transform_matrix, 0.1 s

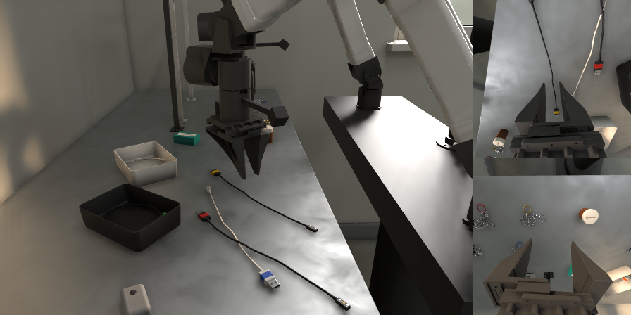R 391 -265 109, -2 2 -100, 5 100 2, 75. L 386 130 57, 0 -1 -100, 80 60 -1, 27. Camera 368 718 335, 7 -92 -39, -100 -6 -2
right matrix: -0.999 0.045 -0.021 0.391 0.045 0.999 0.025 -0.265 0.022 0.024 -0.999 0.109; gripper: 0.075
left matrix: -0.596 0.803 -0.001 0.386 0.803 0.596 -0.009 0.130 -0.007 -0.006 -1.000 0.057; gripper: 0.027

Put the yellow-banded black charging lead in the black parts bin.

right matrix: -0.999 0.046 -0.020 0.391 0.045 0.999 0.025 -0.266 0.021 0.024 -0.999 0.109
left matrix: -0.595 0.804 0.000 0.386 0.804 0.595 -0.010 0.130 -0.008 -0.006 -1.000 0.055
